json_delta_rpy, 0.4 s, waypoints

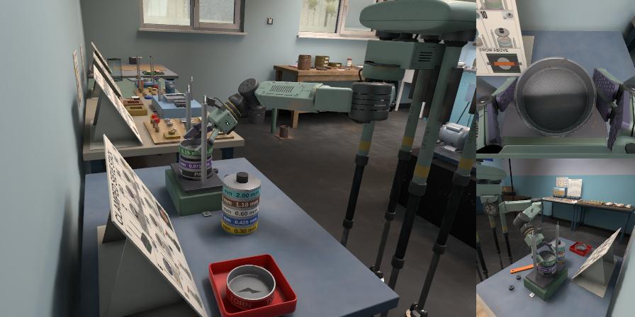R 864 -71 182, 77 0 -64, 1 -100 0, 100. Base. Camera 1114 874 525, -36 -86 -37, -93 37 5

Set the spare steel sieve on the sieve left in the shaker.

{"arm": {"position": {"x": 0.4, "y": 0.2, "z": -15.0}, "rotation": {"roll": 0.0, "pitch": -0.1, "yaw": 0.0}, "grip": 0.80}}
